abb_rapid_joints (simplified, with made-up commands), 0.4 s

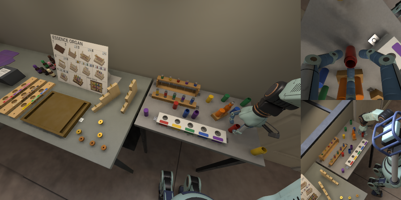R joints 25 9 119 7 42 -120, 344 -168 56, 0 0 -100, 0 100 0, 39, tips 0 -28 147, 24 14 147, -24 14 147. Torso joints 203. Base. Camera 49 222 592, 58 10 -81, 16 -99 0
MoveAbsJ [25.4,9.5,119.1,6.6,42.3,-119.9], v10, fine, tool0;
g_MoveTo 39.2;
Set_thumb [0.0,-27.6,146.7];
Set_index [23.9,13.7,146.9];
Set_middle [-24.0,13.7,146.9];
Set_torso [202.6];
Set_base [0.0,0.0,0.0];

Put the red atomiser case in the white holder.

MoveAbsJ [25.3,9.6,119.2,6.6,42.0,-119.8], v10, fine, tool0;
g_MoveTo 28.6;
Set_thumb [0.0,-22.4,146.7];
Set_index [18.9,10.7,146.9];
Set_middle [-19.0,10.7,146.9];
Set_base [-0.1,-0.1,0.0];
